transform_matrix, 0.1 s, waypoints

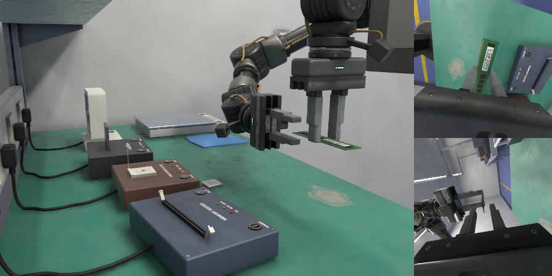R 550 93 150, -2 100 0, 1 0 -100, 30. L 548 179 160, 0 0 -100, 100 1 0, 29. Camera 945 666 294, -36 -91 -23, -93 37 -1
right matrix: 1.000 0.005 -0.018 0.550 0.018 0.002 1.000 0.093 0.005 -1.000 0.002 0.150; gripper: 0.030
left matrix: -0.013 1.000 0.002 0.548 1.000 0.013 0.002 0.179 0.002 0.002 -1.000 0.160; gripper: 0.029

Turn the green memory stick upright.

right matrix: 1.000 0.004 -0.005 0.550 0.005 -0.006 1.000 0.113 0.004 -1.000 -0.006 0.149
left matrix: -0.020 1.000 -0.004 0.548 1.000 0.020 0.001 0.179 0.002 -0.004 -1.000 0.160; gripper: 0.020
